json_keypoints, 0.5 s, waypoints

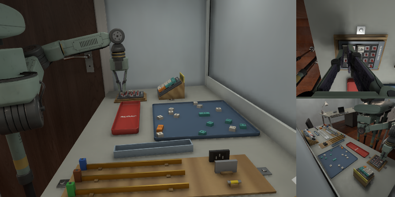R 490 422 50, 0 0 -100, 100 -6 0, 8. Base. Camera 561 -579 288, 5 96 -29, 100 -7 -6
{"arm": {"points": [490.0, 421.1, 169.9, 476.6, 422.5, 49.9, 504.2, 420.8, 50.0]}, "base": [0.0, 0.0, 0.000]}

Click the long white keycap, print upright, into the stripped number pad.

{"arm": {"points": [490.2, 421.1, 163.5, 475.9, 422.3, 43.5, 504.7, 420.5, 43.6]}, "base": [0.1, 0.0, 0.000]}
